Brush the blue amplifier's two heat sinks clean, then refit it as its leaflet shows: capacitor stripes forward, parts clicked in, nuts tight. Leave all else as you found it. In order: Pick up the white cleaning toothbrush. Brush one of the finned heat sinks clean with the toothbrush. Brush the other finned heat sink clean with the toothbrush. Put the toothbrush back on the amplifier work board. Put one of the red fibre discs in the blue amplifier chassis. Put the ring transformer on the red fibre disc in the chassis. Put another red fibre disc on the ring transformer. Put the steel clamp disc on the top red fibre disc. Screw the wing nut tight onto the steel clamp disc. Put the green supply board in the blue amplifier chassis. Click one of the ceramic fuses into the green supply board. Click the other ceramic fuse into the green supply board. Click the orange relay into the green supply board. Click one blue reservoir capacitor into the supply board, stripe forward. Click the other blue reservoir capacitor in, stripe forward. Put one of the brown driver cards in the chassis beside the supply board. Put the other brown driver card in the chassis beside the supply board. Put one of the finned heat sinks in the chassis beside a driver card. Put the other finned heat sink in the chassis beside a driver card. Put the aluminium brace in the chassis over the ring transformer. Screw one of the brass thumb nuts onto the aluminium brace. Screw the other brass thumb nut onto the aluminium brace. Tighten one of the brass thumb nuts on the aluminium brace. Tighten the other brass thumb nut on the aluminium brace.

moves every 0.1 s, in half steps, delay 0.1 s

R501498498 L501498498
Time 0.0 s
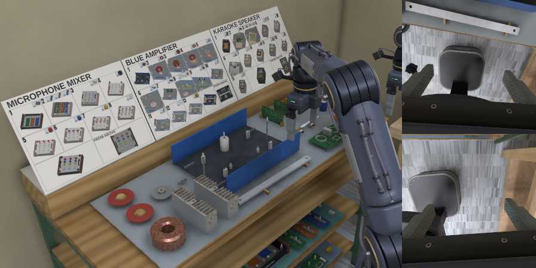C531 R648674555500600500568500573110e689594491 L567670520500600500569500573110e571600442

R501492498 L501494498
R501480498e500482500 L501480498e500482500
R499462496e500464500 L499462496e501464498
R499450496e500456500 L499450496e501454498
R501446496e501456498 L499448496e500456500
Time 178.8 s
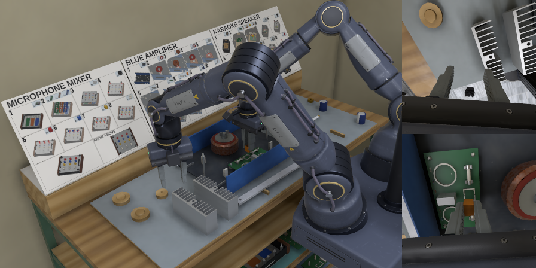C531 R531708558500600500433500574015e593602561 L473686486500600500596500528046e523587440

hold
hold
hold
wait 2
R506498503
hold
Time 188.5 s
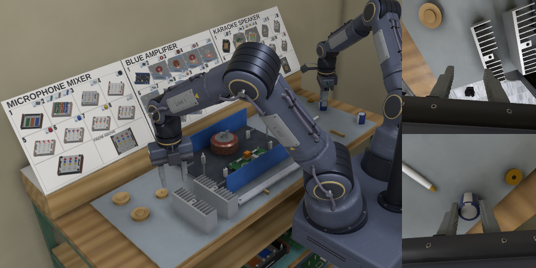C531 R616716647500600500505500600031e640609590 L474686486500600500596500528046e523587440

R474462469500510500500
R453462444500516500500
R435462422500520500500
R426466409500520500500
R422468402500522500500
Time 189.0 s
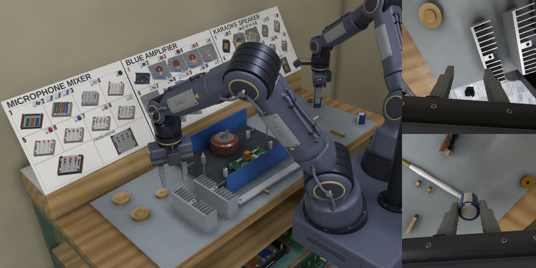C531 R604706634500600500518500598031e637599582 L474686486500600500596500528046e523587440

R422472405500522500500
R420474403500520500500
R417476401499520501500
R419478402499522501500
R417480401497522500500
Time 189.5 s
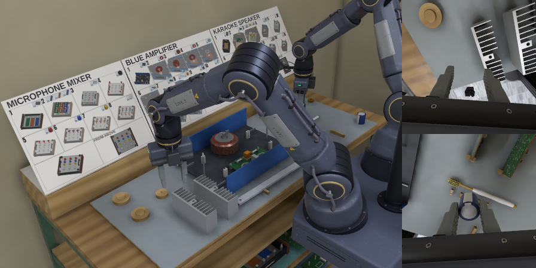C531 R585700610500600501534499594031e629590570 L473686486500600500596500528046e523587440

R417484401499520499500
R419486402500520500500
R419486399500520500500
R422490402499520501500
R419492402499522501500
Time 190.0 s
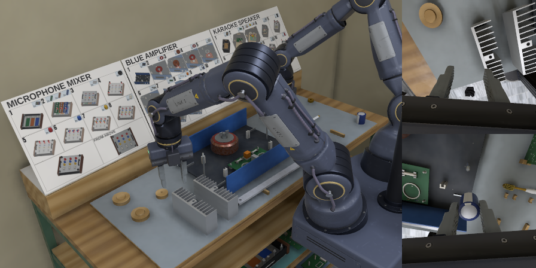C531 R560695582500600500553499585031e617586559 L473686486500600500596500528046e523587440

R416498399500522500500
R416502399500522500500
R420510401499522501500
R423518406500522503500
R435532420500522503500
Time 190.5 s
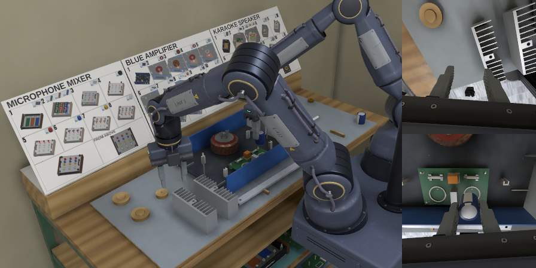C531 R538696555501600500569500572031e601589547 L473686486500600500596500528046e523587440

R449542437499518501500
R471542463499512501500
R488532484
R498516496
hold
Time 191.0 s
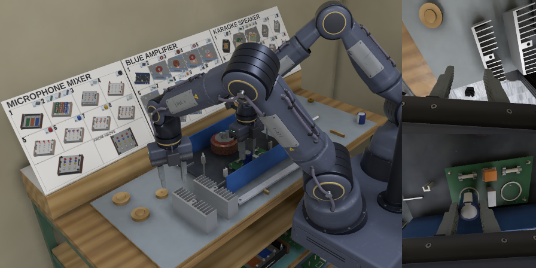C531 R528706543500600500577500564031e588595539 L473686486500600500596500528046e523587440

R504500501
hold
hold
R503502503
R503506503
R504510501
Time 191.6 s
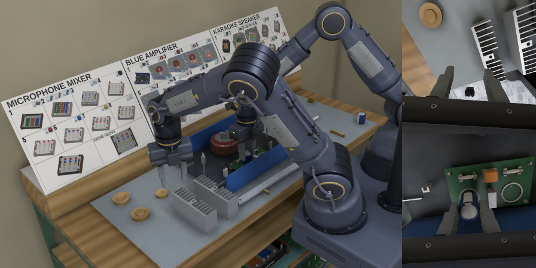C531 R528707544500600500577500564031e587596540 L473686486500600500596500528046e523587440

R503510500
R503506500
hold
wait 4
R504498501
hold
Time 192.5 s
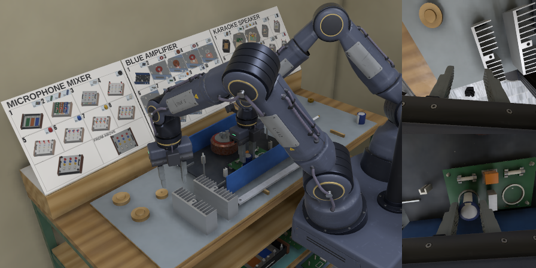C531 R528709544500600500577500564031e586597540 L473686486500600500596500528046e523587440

hold
hold
R501500499
hold
R501504499
R503508500
